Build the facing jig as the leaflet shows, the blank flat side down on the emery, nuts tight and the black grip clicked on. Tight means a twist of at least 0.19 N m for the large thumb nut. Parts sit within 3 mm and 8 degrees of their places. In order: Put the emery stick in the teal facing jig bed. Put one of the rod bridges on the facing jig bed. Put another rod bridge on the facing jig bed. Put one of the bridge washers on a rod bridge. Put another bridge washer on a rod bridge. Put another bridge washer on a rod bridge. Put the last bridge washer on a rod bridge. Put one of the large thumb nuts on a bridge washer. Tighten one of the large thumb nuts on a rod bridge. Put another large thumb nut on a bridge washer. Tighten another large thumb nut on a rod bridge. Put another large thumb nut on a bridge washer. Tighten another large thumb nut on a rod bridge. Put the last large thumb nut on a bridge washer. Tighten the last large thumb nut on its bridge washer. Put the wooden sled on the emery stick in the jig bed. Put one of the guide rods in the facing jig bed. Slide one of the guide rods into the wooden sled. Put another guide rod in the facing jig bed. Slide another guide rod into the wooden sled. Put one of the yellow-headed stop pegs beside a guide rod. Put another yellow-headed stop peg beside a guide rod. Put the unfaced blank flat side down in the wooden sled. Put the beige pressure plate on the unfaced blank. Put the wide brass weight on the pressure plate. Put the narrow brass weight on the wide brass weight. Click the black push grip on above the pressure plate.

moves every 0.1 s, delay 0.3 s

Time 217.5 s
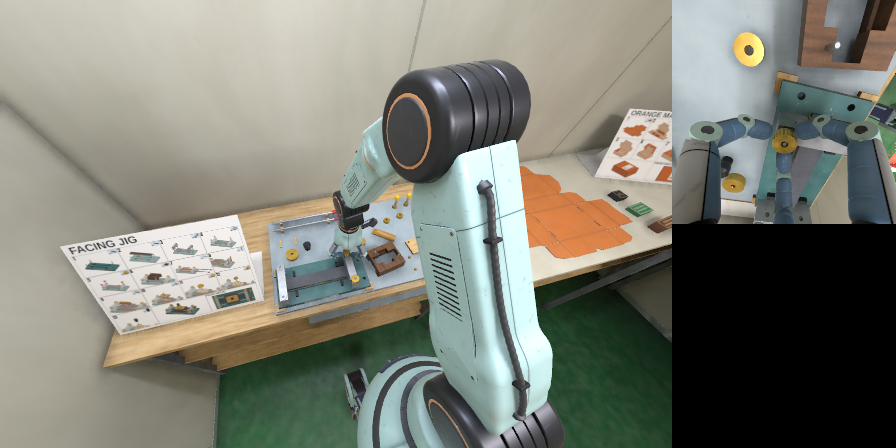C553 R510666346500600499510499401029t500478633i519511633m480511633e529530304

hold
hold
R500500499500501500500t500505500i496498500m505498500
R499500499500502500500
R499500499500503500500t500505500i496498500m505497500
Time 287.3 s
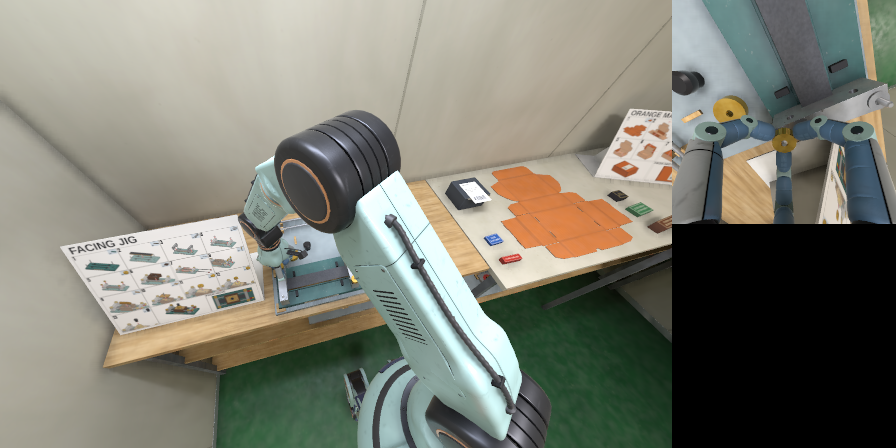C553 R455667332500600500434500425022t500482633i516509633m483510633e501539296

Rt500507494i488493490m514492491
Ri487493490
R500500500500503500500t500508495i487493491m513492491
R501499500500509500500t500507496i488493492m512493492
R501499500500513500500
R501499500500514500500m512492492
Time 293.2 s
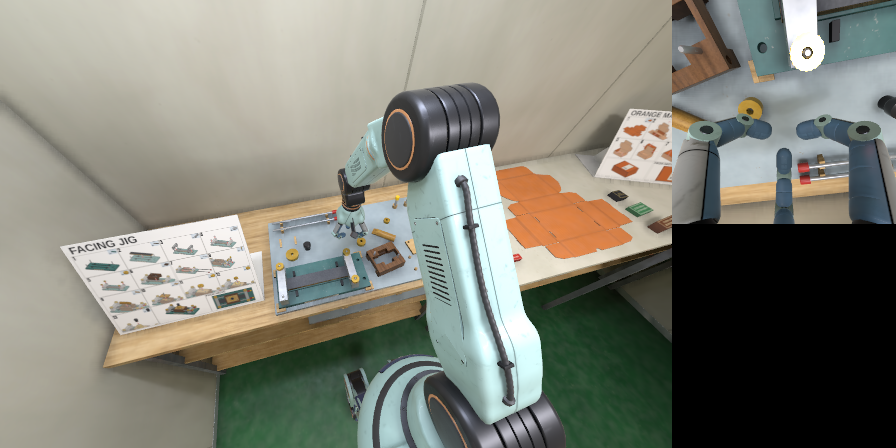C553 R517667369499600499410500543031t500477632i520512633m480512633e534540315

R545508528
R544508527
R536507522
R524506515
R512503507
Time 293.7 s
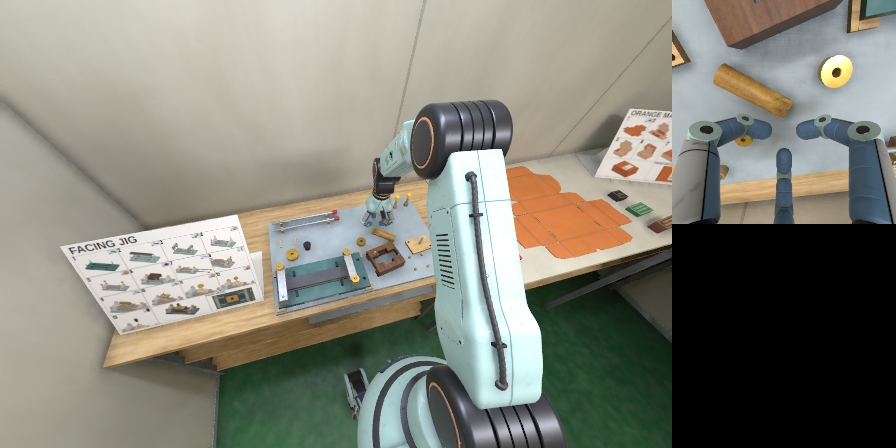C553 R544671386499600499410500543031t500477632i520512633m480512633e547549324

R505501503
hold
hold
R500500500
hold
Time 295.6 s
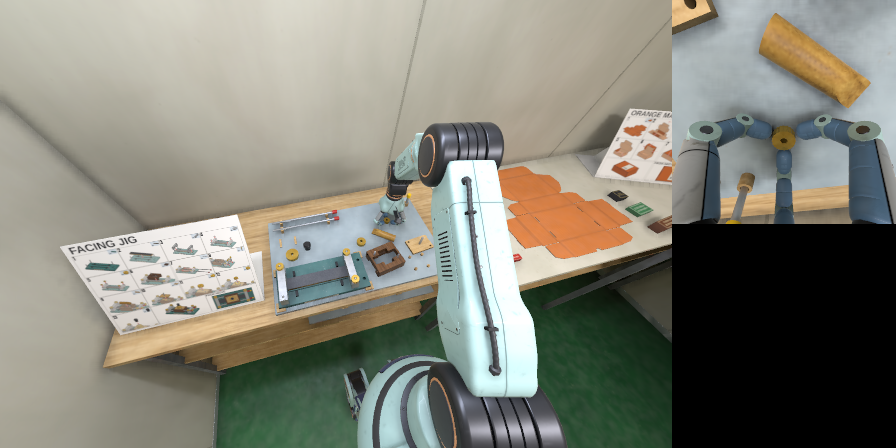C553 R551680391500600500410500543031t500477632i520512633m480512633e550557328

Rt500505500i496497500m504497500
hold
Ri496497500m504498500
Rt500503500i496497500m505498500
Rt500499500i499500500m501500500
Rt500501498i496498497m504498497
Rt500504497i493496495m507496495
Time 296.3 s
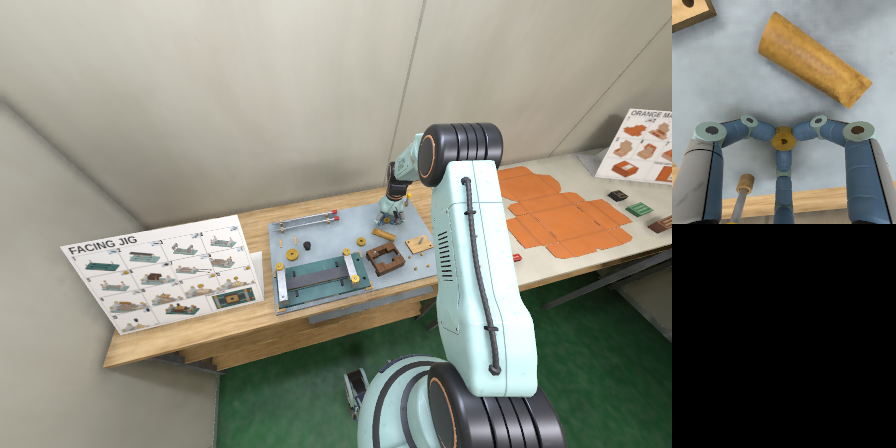C553 R551680391500600500410500543021t500481633i516509633m484509633e550557328

Rt500506496i491495494m509495494
R500499500t500503498i495497497m505497497
R500495500
R498490498500498500500
R491483492500492500500
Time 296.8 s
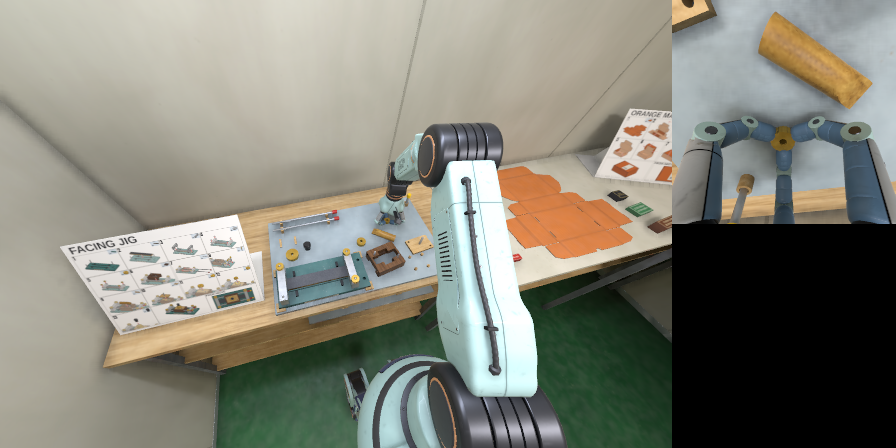C553 R551680391500600500410500543019t500482631i515508632m485509632e550557328

R483477484500485499500
R474476476500476499500
R466479469500469500500
R462483466499467500500t500504498i495497497m505496497
R461485465499465500500t500505498i494496496m506496496
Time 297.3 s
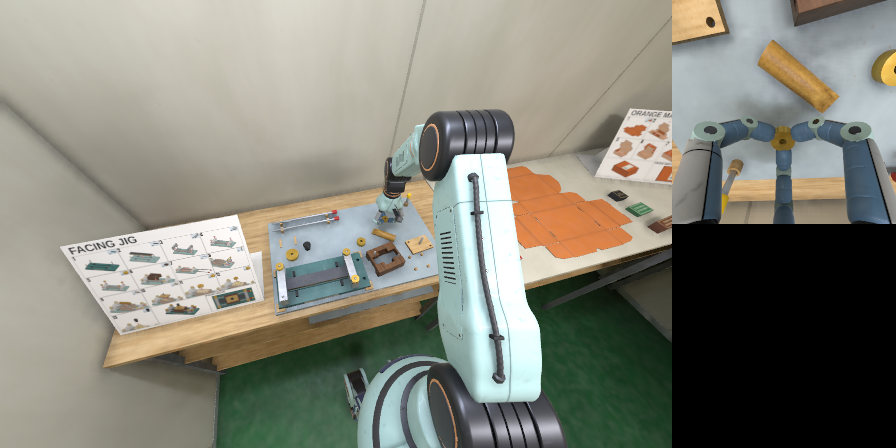C553 R544671384500600500402500522020t500481631i515508632m485508632e546547322

R461487465499464500500i493496495m507495495
R462488465499466500500
R461488464499466500500t500505497
R460488464499465500500m507496496
R461491465500465500500
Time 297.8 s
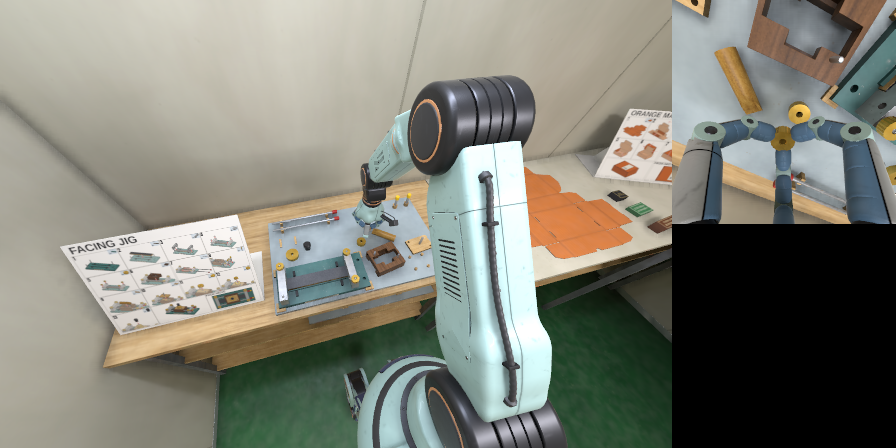C553 R524663365501600500409501458019t500481632i515508632m485508632e536534310

R461495464499464501500
R461498463499464501500
R460499464499464500500
R459500463499464500500
R459500463500465500500
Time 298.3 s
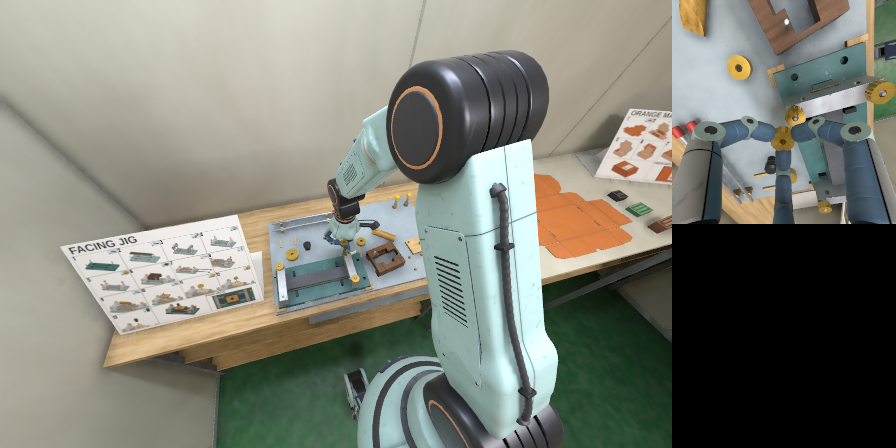C553 R502659345500600500456500410019t500481631i515508632m485508632e527527299

R460500463500466501500
R460500463499466501500
R461500464499465500500i494495496
R461500465499465500500
R463501467499466501500
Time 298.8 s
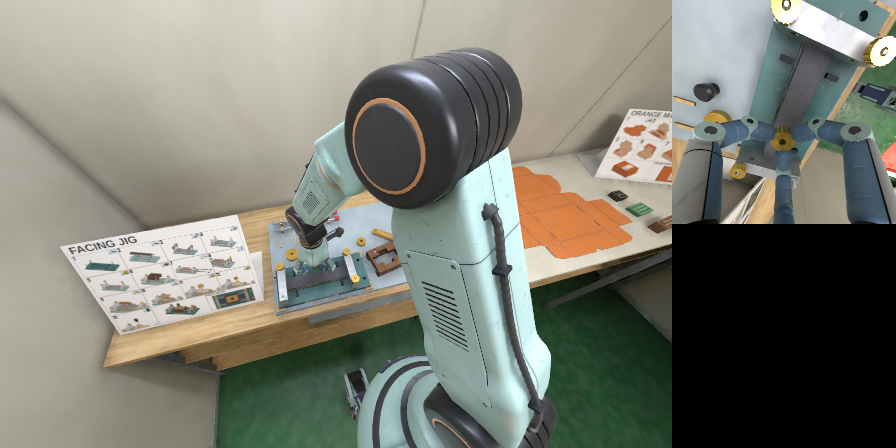C553 R480659325500600500521500402019t500481631i515508632m485508632e517525290

R467503470499469501500
R478504479500479501500
R489504490500489501500
R495503496t500504498i495496497m505496497
R498501499499499500500i496496498m503497498
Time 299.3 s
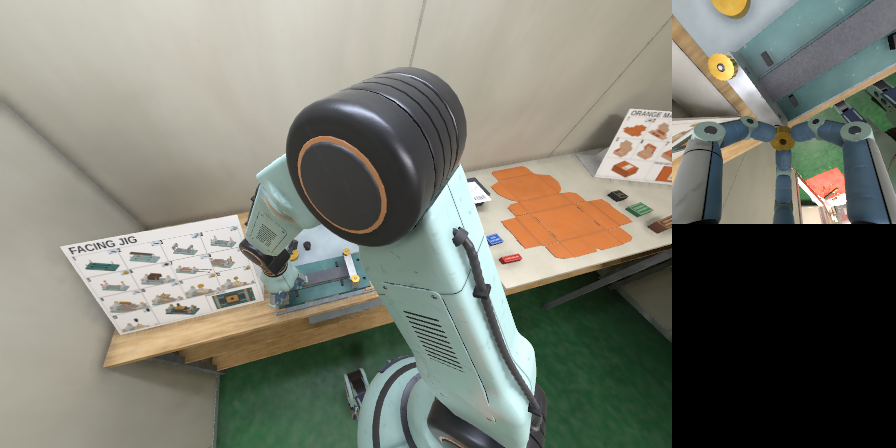C553 R463660308500600501572500431019t500481631i515508632m485508632e507526284

hold
hold
hold
hold
hold
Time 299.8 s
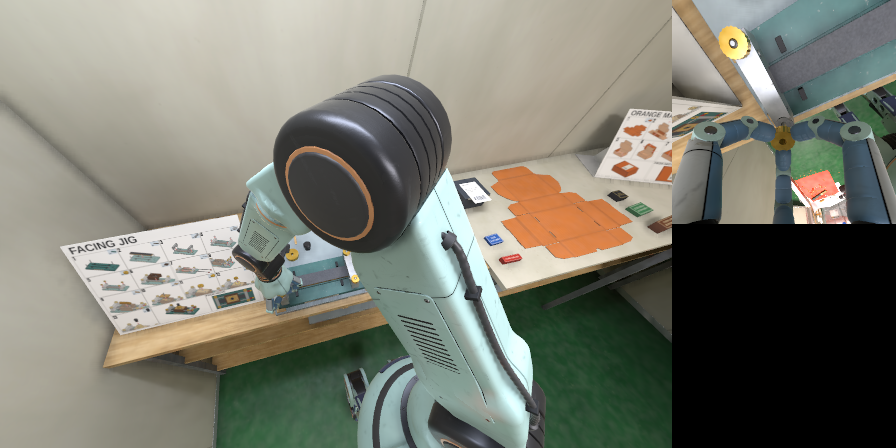C553 R462660307500600500574500433020t500481632i515508632m485508632e506527284

R500501500
R500502500
R500504500
R501506500
R501508500
R500508500
R500507500
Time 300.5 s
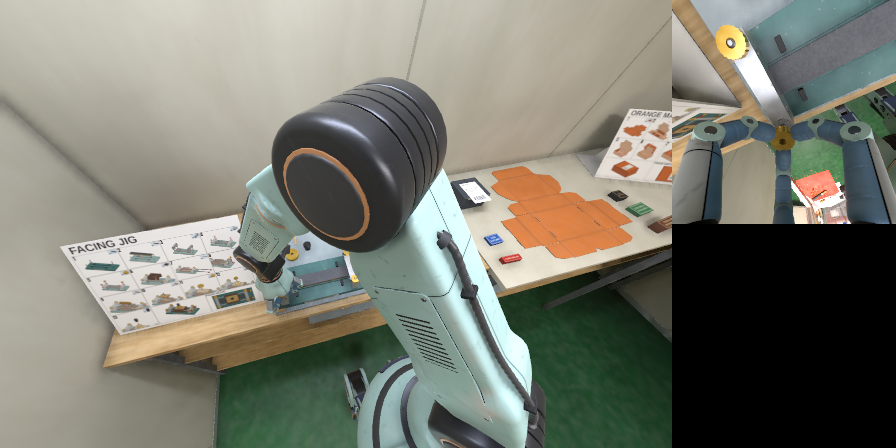C553 R462662307500600500574500433020t500481632i515508632m485508632e505528284

R500506500
R500505500
R500503500
Ri495496496m505495497
Rt500505498i494495495m506495496
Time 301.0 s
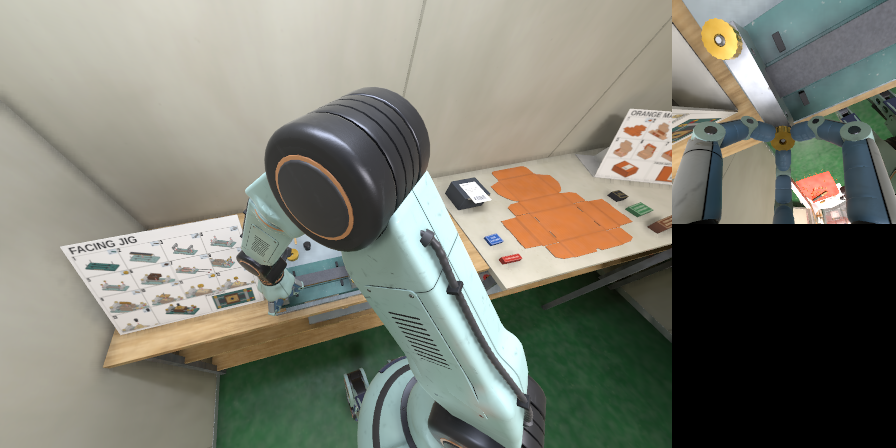C553 R462666307500600500574500433020t500481631i515508632m484508632e503530286

Ri493495495m506494496
hold
R500501500500503500500
R500501500500522500500
R500501500500543500500
R500501500500552500500
R500501501500555500500
R500501501500555500500
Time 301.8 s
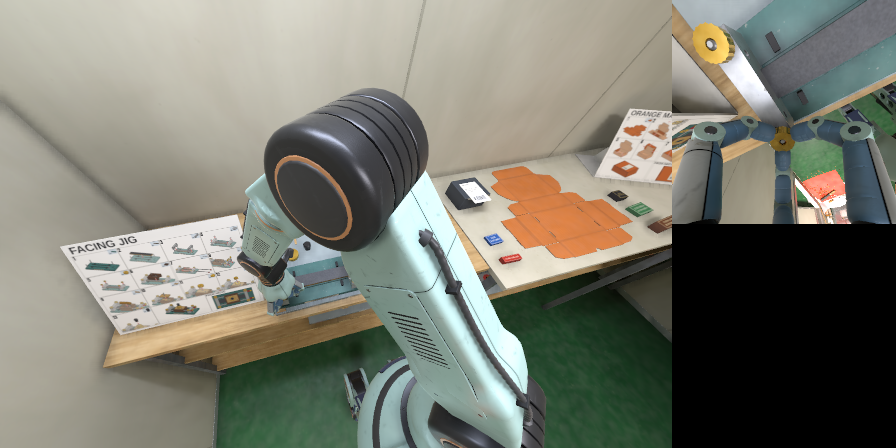C553 R462666307500600500557500418019t500481632i515508631m484507632e503530286

R500501501499555500500
R500501501499555500500
R501501501500555500500
R501501500500555500500
R501501500499556501500
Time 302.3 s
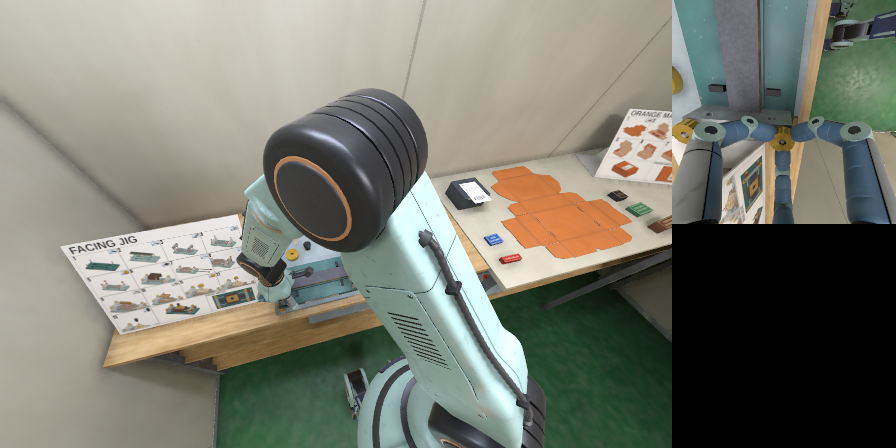C553 R462666307500600500460500408019t500482632i515508631m484507632e503530286

R502501500499555501500
R502501500499555500500
R502501500499555500500
R502501500500554500500
R502501499500555500500
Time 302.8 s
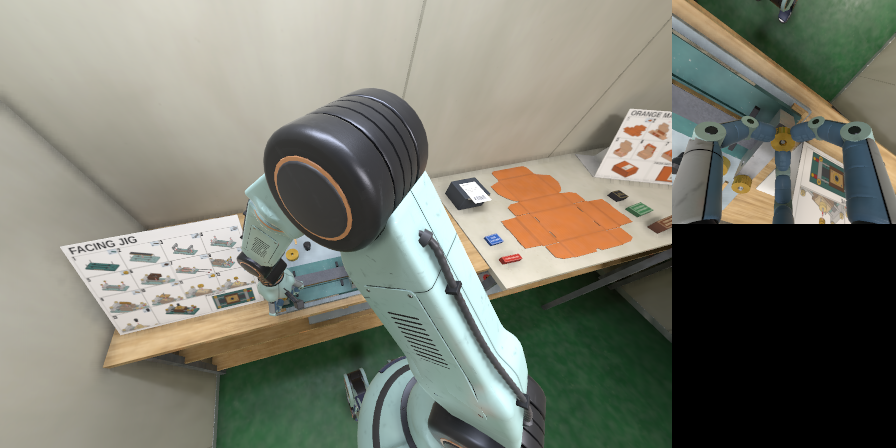C553 R461666307500600500401500487019t500482631i515508632m484508632e503530286

R502501499499554500500
R502501499499555500500
R501501499500555500500
R501501499500554500500
R501501498500554500500
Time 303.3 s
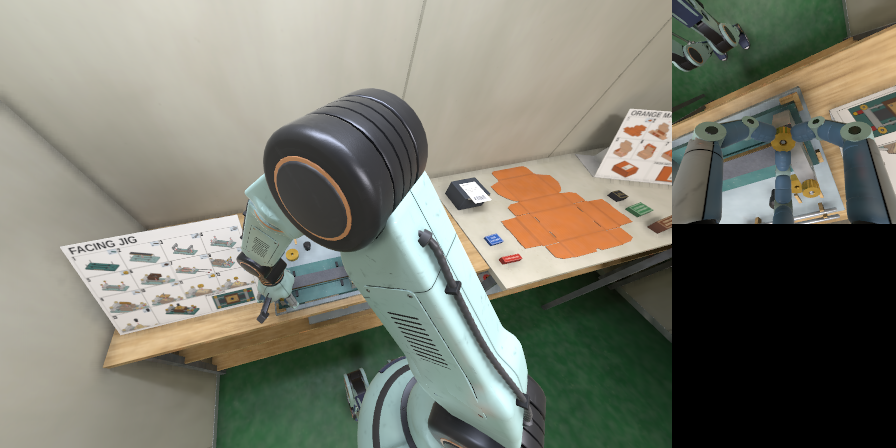C553 R461666307500600500437500578019t500482631i515508632m484508632e503530286

R501501498499555500500
R501501499499555500500
R501501499500555500500
R500501498500554500500
R500501499500555500500
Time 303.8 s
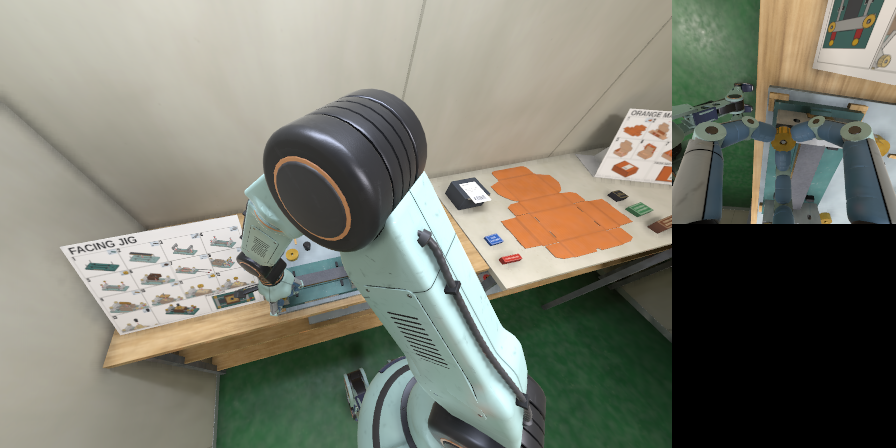C553 R462666307500600499533500594019t500482632i515508632m484508632e503530286

R500501499500555500500
R500501499500555500500
R500501499500551500500
R500501499500532500500
hold
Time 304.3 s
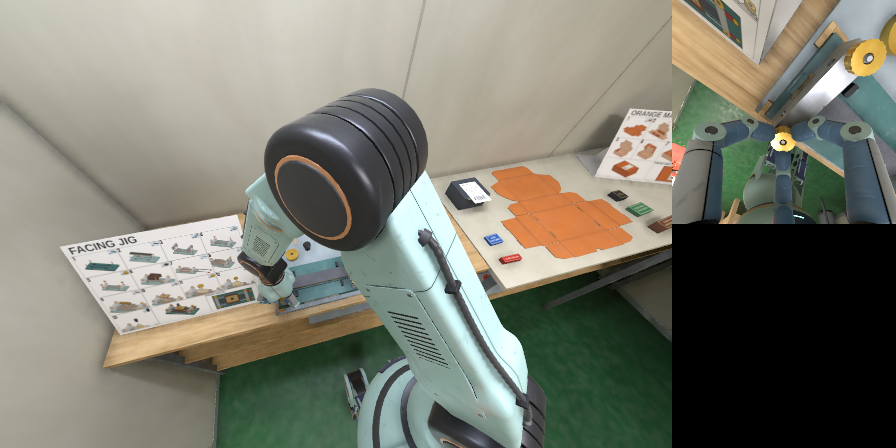C553 R462666307500600500599500511019t500482632i515508632m485508632e503530286

R499501500500502500500
hold
Rt500504498i495496497m505496497
R499501500500499500500t500501499i498499499m502499499
R500501500500496499500t500499500i501500500m499500500
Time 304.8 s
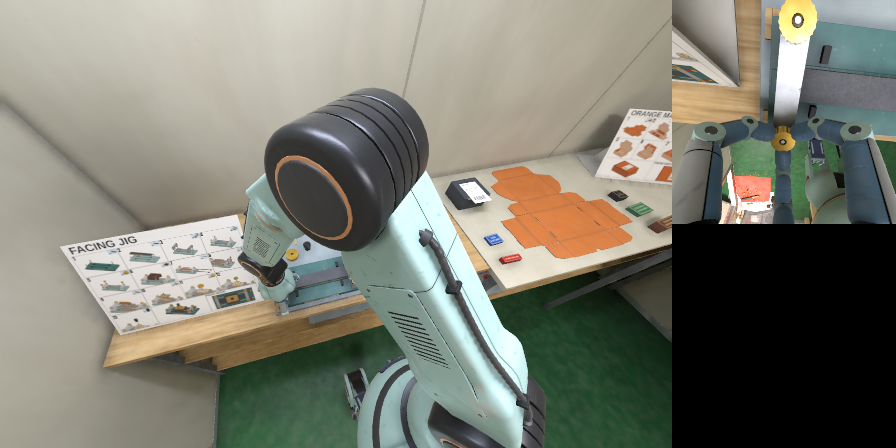C553 R462666307500600500598500483019t500481632i516507632m485507632e503530286

R500501500500491499500t500497500i503501500m497501500
R499501500500484500500t500497500i503501500m497501500
R499501500500469500500i502501500
R500500500500455500500
R500500500500448500500i501501500m499501500
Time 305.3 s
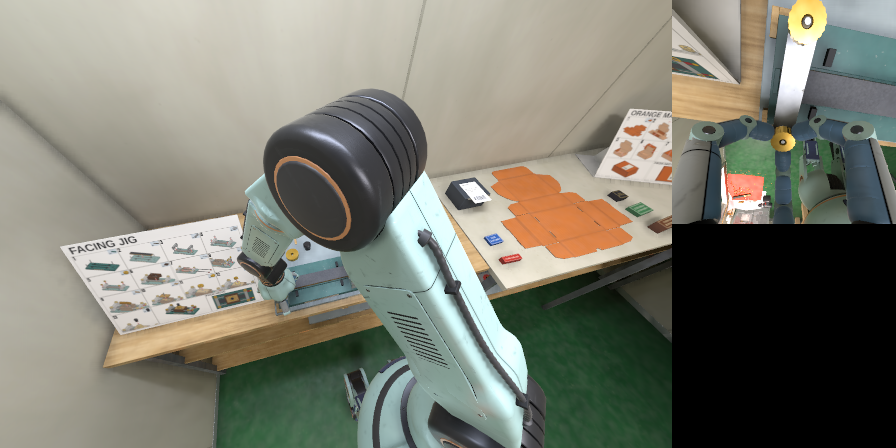C553 R462666307500600500600500497025t500479632i518509632m483509632e503530286

R500500500500447500500m499502500
R500500500500447500500t500500501i501502501
R500500500500448500500
R500500500500448500500m500501501
R500500500500447500500
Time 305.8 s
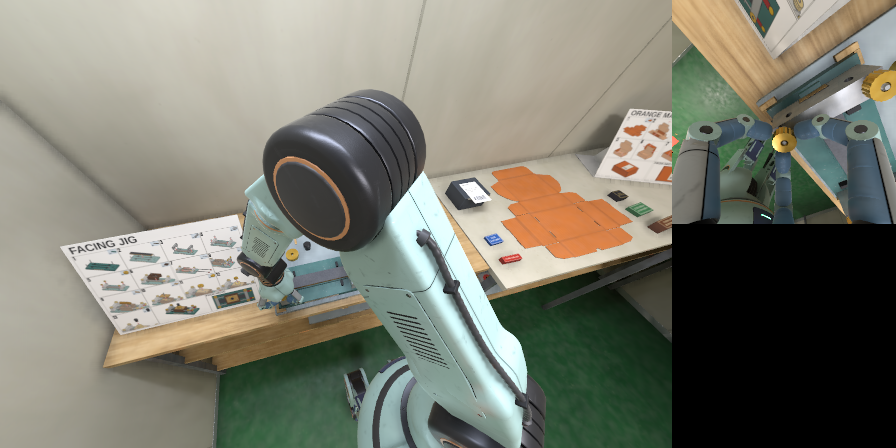C553 R462666307500600500562500578028t500478632i519510632m481510632e503530286

R500500500500447500500
R500500500500447500500
R500500500500448500500
R500500500500447500500
R500500500501447500500
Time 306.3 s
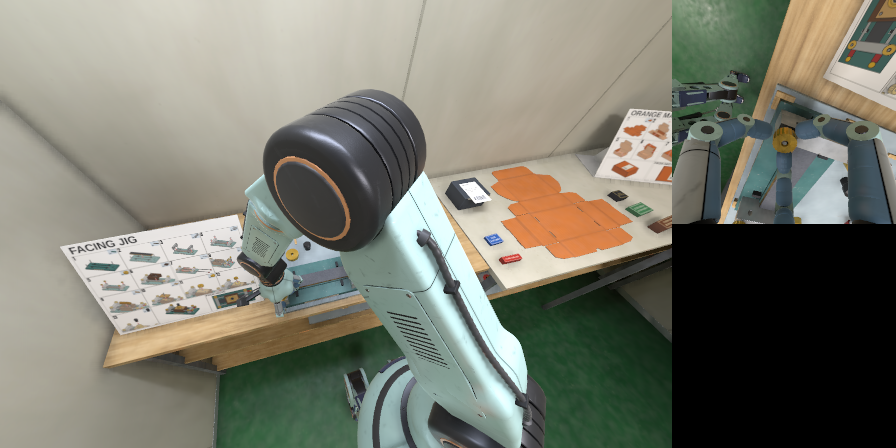C553 R462666307500600500469500595029t500478633i520511633m481511633e503530286

R500500500501448500500
R500500500500448500500
R500500500500447500500
R500500500500447500500
R500500500500447500500
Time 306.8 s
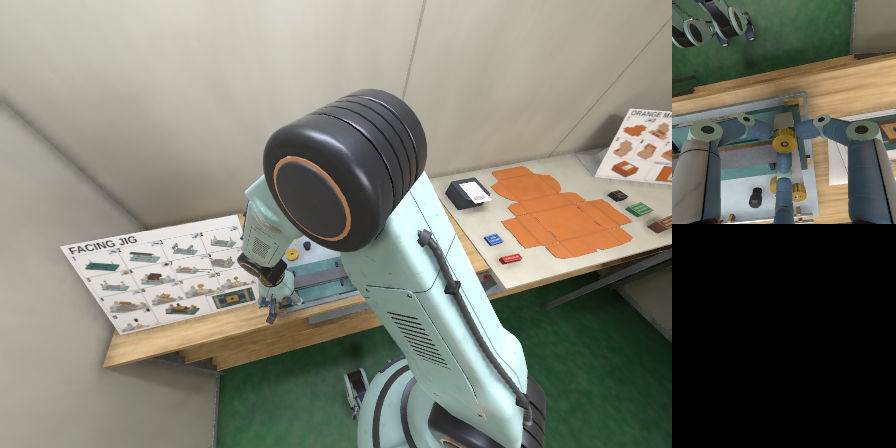C553 R462666307500600500401500516029t500478633i520511633m481511633e503530286

R500500500501447500500
R500500500501447500500
R500500500501447499500
R500500500500448499500
R500500500500447500500
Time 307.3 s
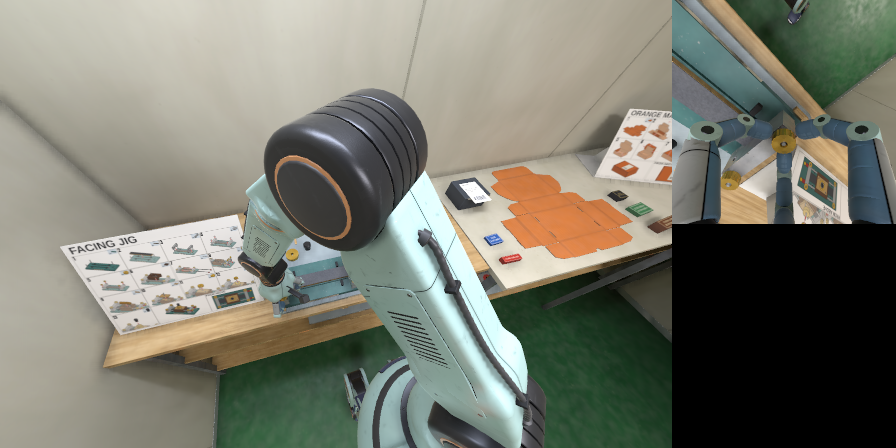C553 R462666307500600500433500426029t500478633i520511633m481511633e503530286

R500500500500447500500
R500500500500448500500
R500500500500448500500
R500500500501447500500
R500500500501451500500
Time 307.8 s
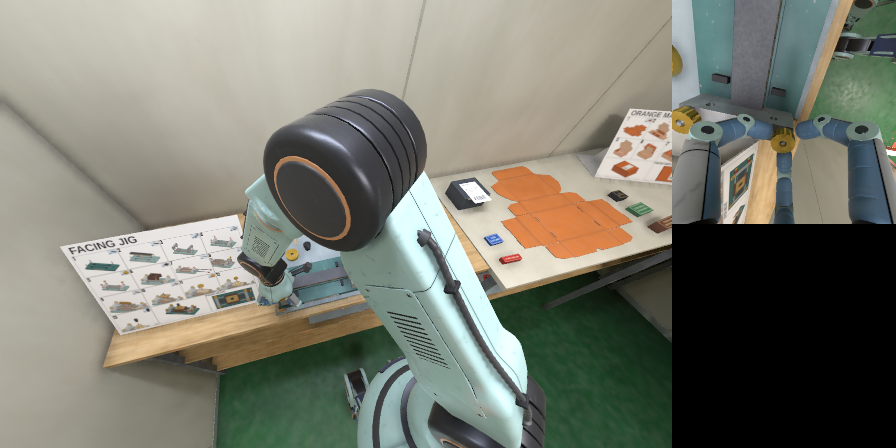C553 R462666307500600499525499403029t500478633i520511633m481511633e503530286

R500500500500469500500
R500500500500489500500
hold
hold
R500500500500501500500t500505500i495498500m505497500
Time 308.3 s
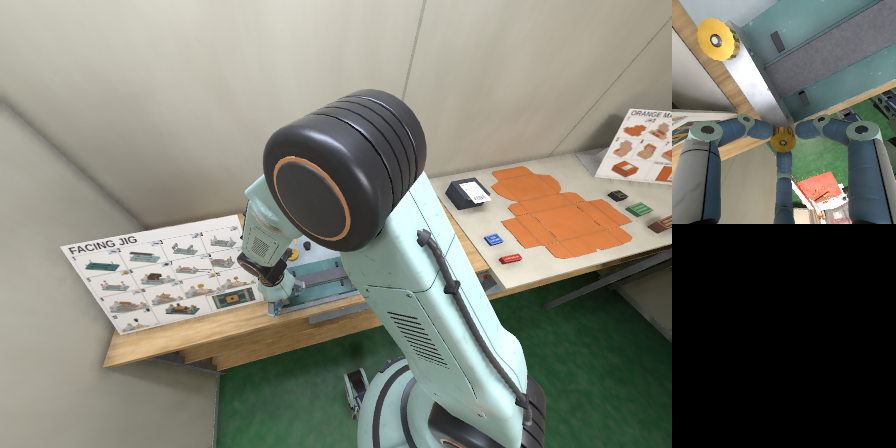C553 R462666307500600500574500433029t500478633i520511633m481511633e503530286

R500500500500503500500
R500500500500504500500t500505500i495497500
R500500500500507500500t500499500i495497500m505497500
R500500500500524500500t500501499i497498498m503498498
R500500500500543500500t500504497i493496495m507495495
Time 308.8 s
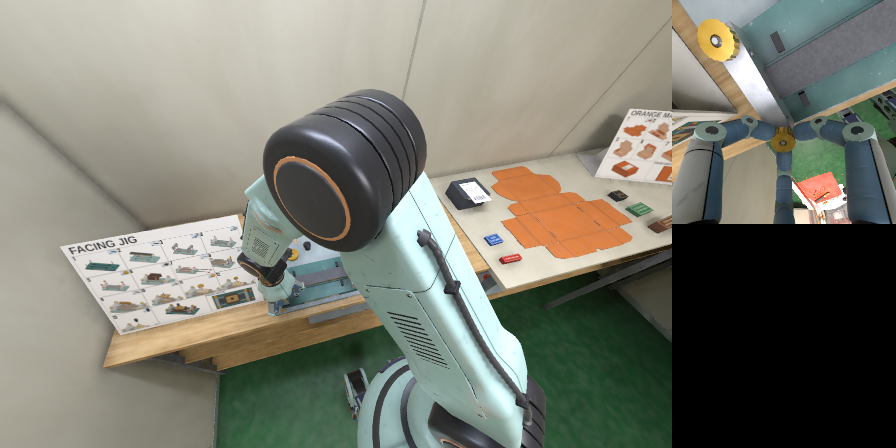C553 R462666307500600500571500429021t500481633i516509633m485509633e503530286

R499500501500552500500t500508495i490495492m510493492
R499500501499554501500t500508495m510493492
R500499501500554501500m509492492
R500499501500553500500i491494494
R500499501499554500500
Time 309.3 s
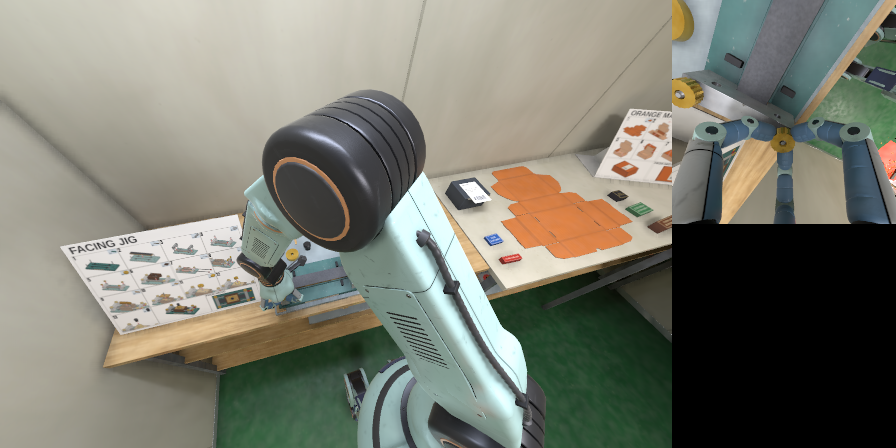C553 R462666307500600500504500400018t500482632i514509632m487510632e503530286

R501499501499554500500
R501499501500553500500
R501499500500553500500
R501499500499553500500
R501499500499554500500
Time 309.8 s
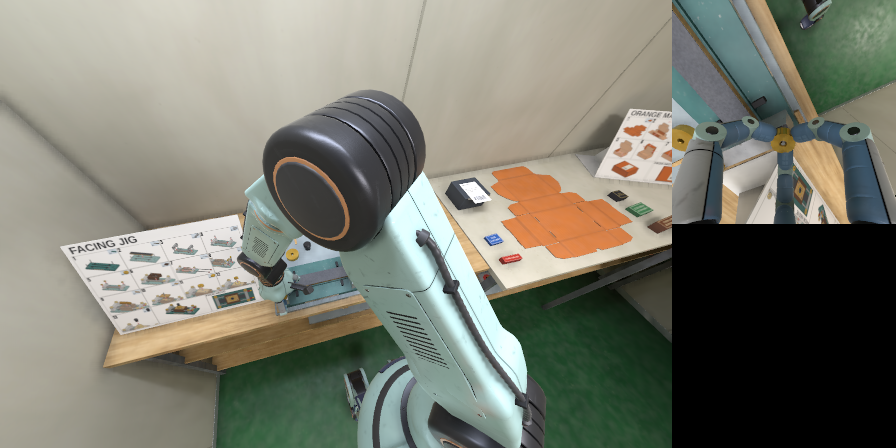C553 R462666307500600500418500443018t500482632i514509632m486510632e503530286

R501499500500554500500
R501499500500554500500
R502499500500554500500m508491493
R502499500500554500500
R501499499500554501500
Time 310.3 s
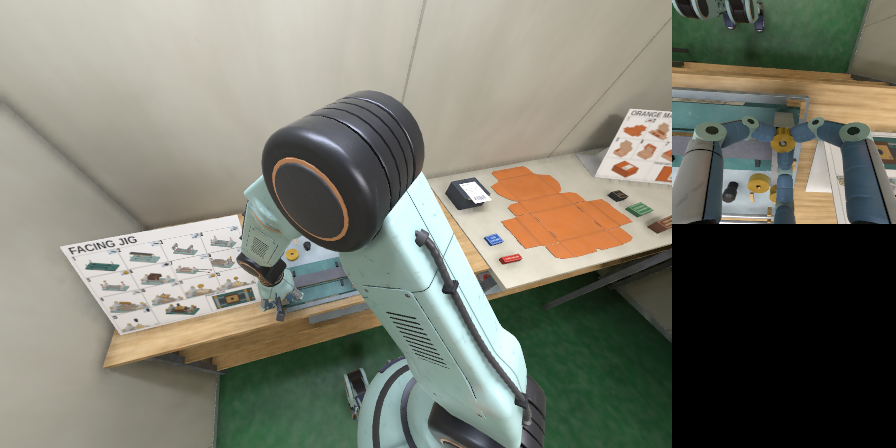C553 R461666307500600500408500539018t500482632i514509632m486509632e503530286

R501499499500553501500
R501499499499554500500
R501499499499554500500
R501499499500554500500
R501499499500553500500
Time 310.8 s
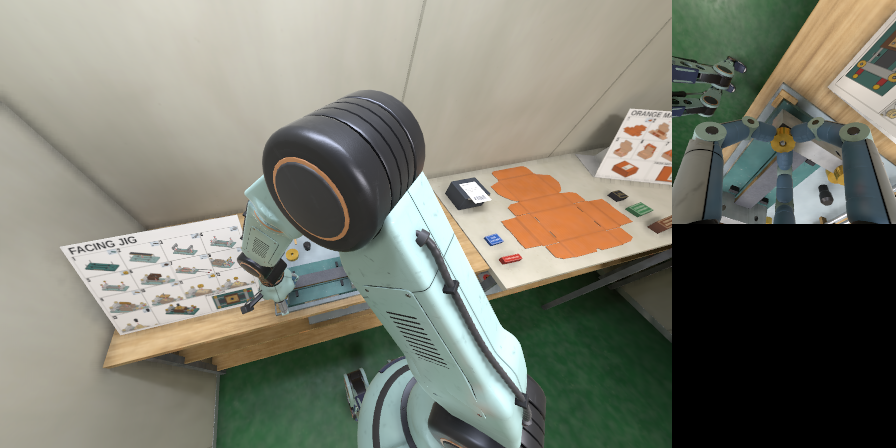C553 R461667307500600500485500599018t500482632i514509632m486509632e503530286

R500499499500554500500
R500499499500554500500m508490493
R500499499500553500500
R500499499500554500500
R499499499500554500500
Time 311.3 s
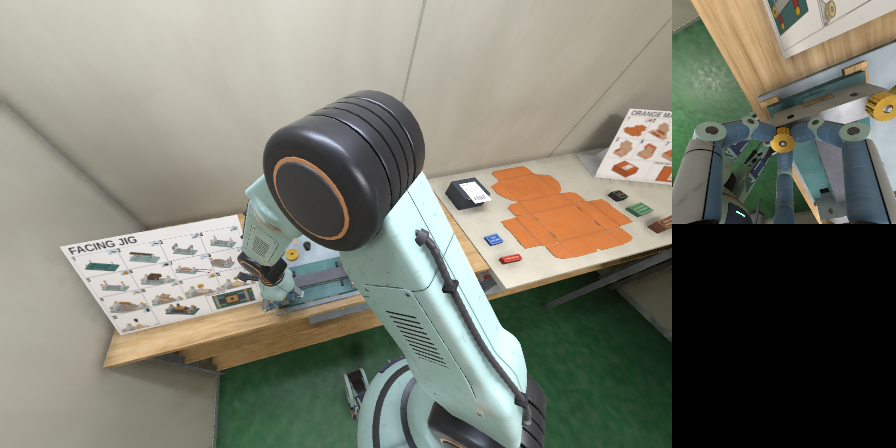C553 R462667307500600500576500565018t500482632i514509632m486509632e503530286

R499499499500550500500
R499499499500531500500
hold
R499499500500502500500
hold
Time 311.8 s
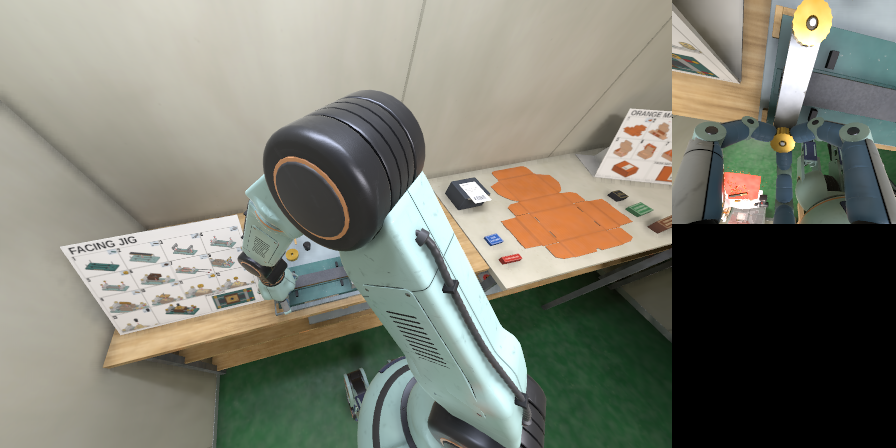C553 R462667307500600499598500483018t500482632i514509632m486508632e503530286

R499499500501499500500t500505497i494495495m506493495
R499499500501497500500t500502499i498498498m502497498
R499499500500495500500t500499500i501501500m499500500
R499499500500491500500t500497500i503502500m497502500
R499499500500484500500t500496500i503502500m497502500
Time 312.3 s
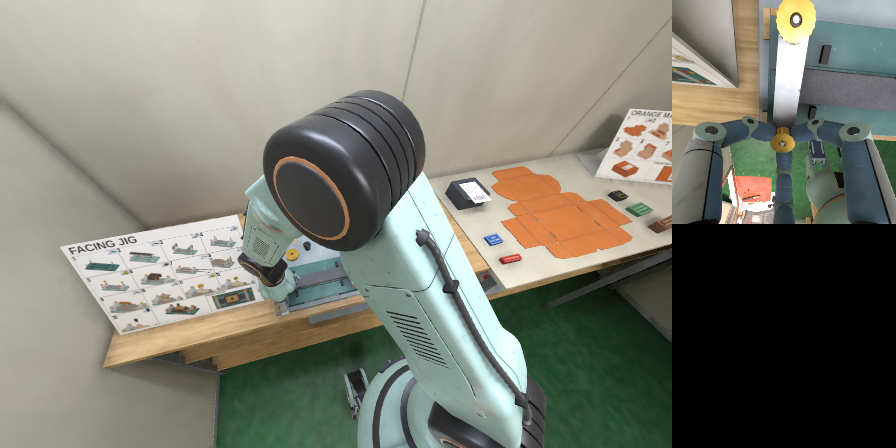C553 R462667307500600500599500484019t500481632i514509632m485509633e503530286

R499500500500469500500
R500500500500454500500t500499500i502500500
R501500500500448500500i502500500m498501500
R500500500500448500500
R500500500500447500500
